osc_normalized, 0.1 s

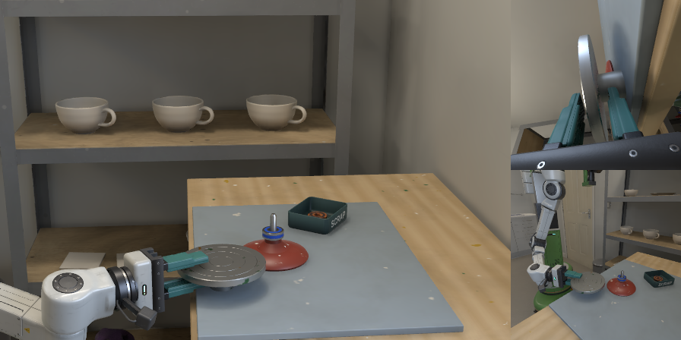R 766 -44 52, 74 68 0, 0 0 -100, 32. Camera 1104 -1184 605, -20 93 -30, 98 21 1

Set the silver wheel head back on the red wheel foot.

[0.000, 0.000, 0.000, 0.000, 0.000, 0.000, 1.00]
